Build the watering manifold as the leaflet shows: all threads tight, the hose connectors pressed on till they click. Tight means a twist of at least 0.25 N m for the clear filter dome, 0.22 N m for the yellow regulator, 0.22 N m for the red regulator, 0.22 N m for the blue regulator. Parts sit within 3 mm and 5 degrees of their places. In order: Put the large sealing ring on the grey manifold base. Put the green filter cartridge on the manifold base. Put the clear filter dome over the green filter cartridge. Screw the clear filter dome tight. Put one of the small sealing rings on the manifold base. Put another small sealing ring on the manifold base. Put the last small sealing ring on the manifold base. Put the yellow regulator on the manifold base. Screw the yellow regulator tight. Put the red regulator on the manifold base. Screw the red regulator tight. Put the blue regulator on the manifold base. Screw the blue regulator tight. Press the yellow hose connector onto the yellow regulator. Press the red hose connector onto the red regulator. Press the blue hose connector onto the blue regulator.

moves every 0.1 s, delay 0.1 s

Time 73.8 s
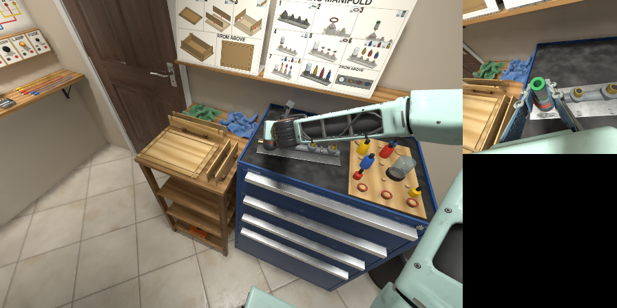C546 R541623402508560579599499490028e586533294

hold
R500501501500500500500
R499501500
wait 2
R500501500
hold
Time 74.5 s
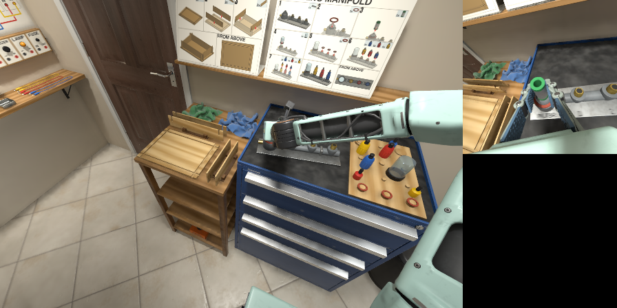C546 R540623402508560580599500490028e586533294

R500501500499500500515
hold
hold
hold
hold
R500496500
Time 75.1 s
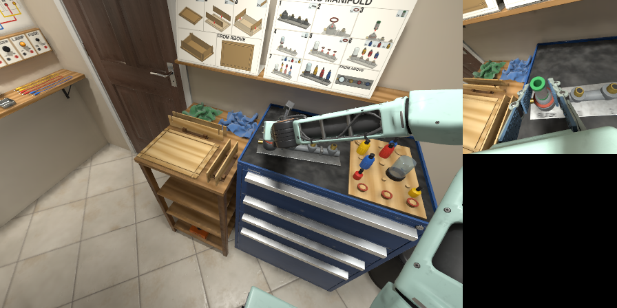C546 R540623402508560579599499490043e586533294

R500490500499499501500
R501480499
R502469499500500500525
R508468497500502500500e493479480
R518476494500503500500
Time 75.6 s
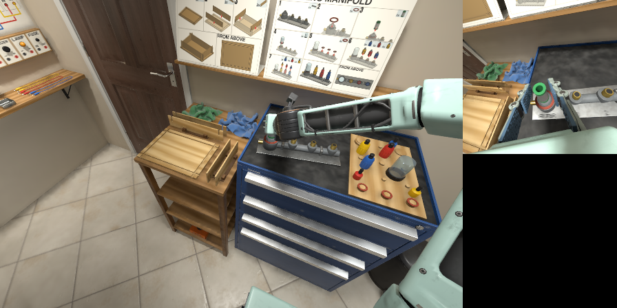C546 R541612402508561579600500490048e583524286

R531487491500505500500
R542497486500507500500
R548502483500508500500e512494477
R550502483501508500500e513497478
R549503483501508499500e511497479
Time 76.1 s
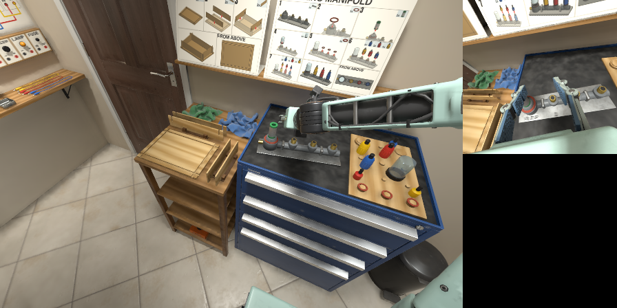C546 R561608394517561578598500479068e587519273

R549503483500509499500e509497480
R550503483500509500500e509498480
R551503482500509500500e508498480
R550503482500509499500e508499482
R549502483500509499500e508500483
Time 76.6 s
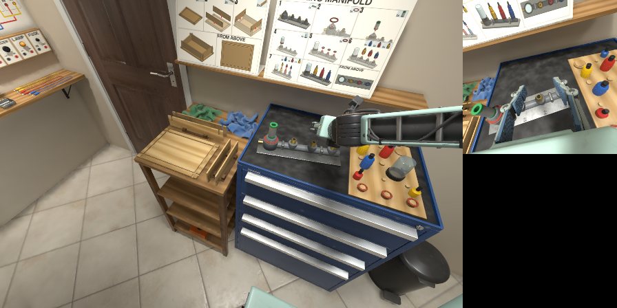C546 R589610384529560575593500463068e592518262

R550503483500509500500
R551503483500509500500
R550502483501508499500
R550502483501509499500
R550503482500509500500e509505487
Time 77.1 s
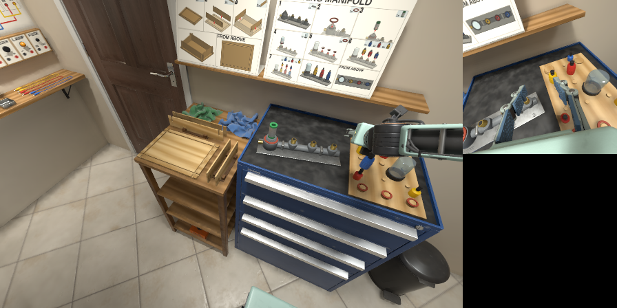C546 R617611374541559569586500449068e596519254

R549503483500508500500
R549503483500508499500
R548503483500509499500
R542505485500508499500
R532510489500506500500e513512495
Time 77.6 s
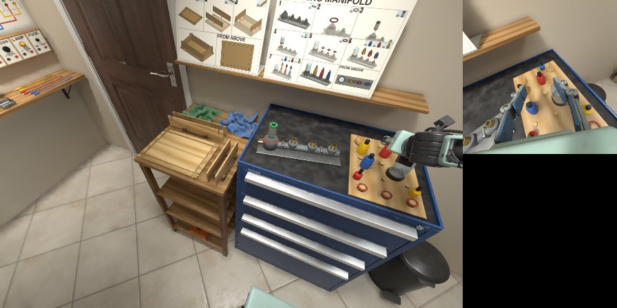C546 R643613364552559562577500436068e600522249

R520513493e515515496
R509513497e512512499
R502509499501501499500e508508501
R499505500e504504501
Re500501500
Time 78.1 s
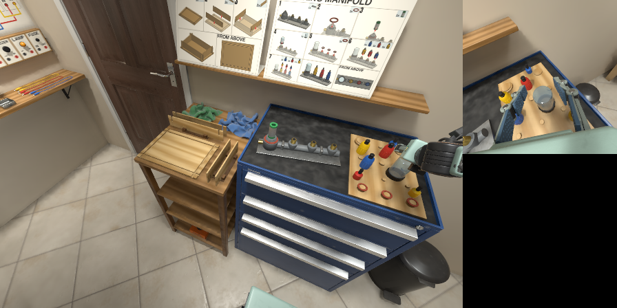C546 R651619361555558560574500433068e606528248

hold
hold
hold
hold
R500504500
R500509500
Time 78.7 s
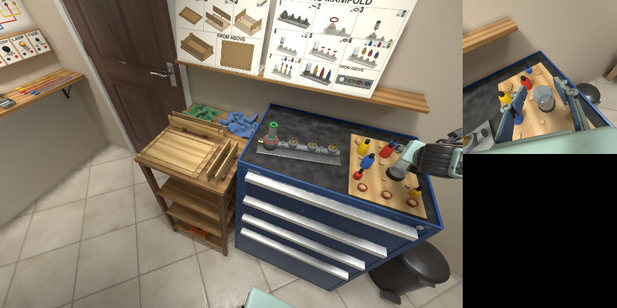C546 R651619361555558560574500432068e606528248

R500515500
R500520500
R500521500
R500521500
R500517500e512516501
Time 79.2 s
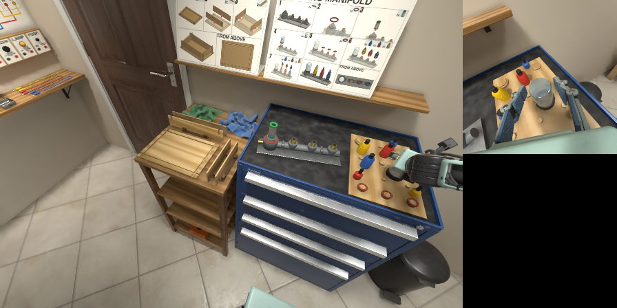C546 R651629361555558560574500432068e612535249

R500511500
R500505500
hold
hold
R500500500
hold
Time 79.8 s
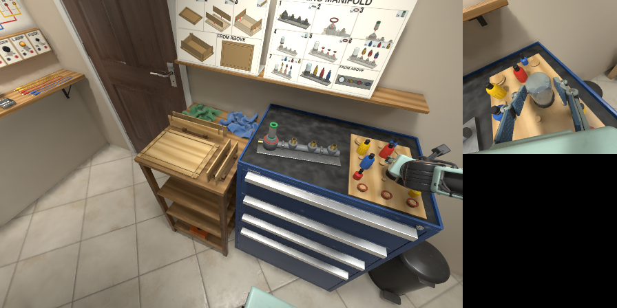C546 R651633361555558560574500432068e614539250

hold
R500500500500500500472
hold
hold
hold
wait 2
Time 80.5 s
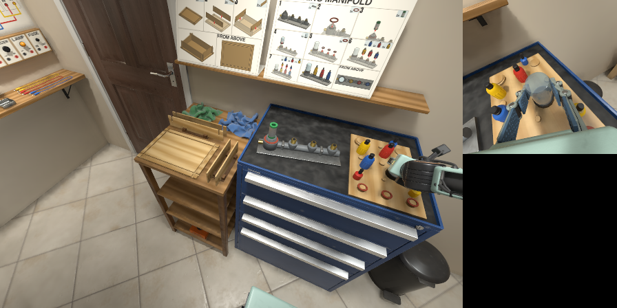C546 R651633361555558560574500432049e614539250

R500497500
R500491500
R499479500
R498467500
R491460502500498500500
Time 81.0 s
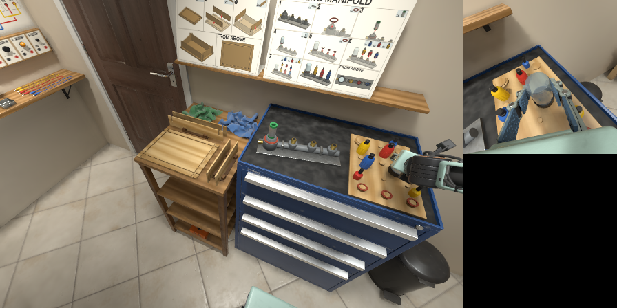C546 R650624362555558560574500433049e609531249

R481459506500496500500e472469496
R469467511500495500500
R458479515500493500500
R451487517500492500500
R449491518500492500500e488492508
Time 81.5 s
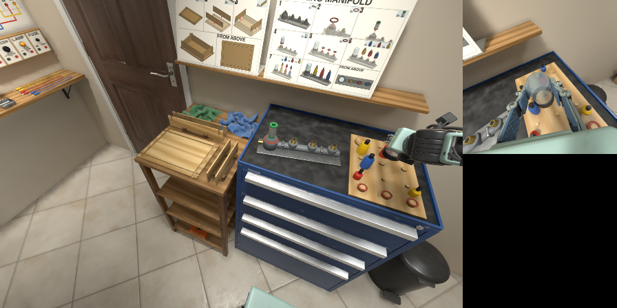C546 R632608368548558566581500441049e596518249

R449493518500491500500
R450494517500491500500
R450493517500491500500
R449494517500491501500e491496512
R449493518500491501500e493497512
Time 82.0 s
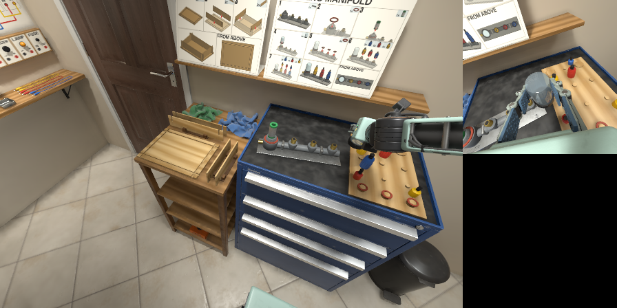C546 R601604379535558573590500456049e590515255

R451493517500492500500
R450493517500491500500
R449493518500491500500
R449493518500491500500e492501516
R449493517500491500500
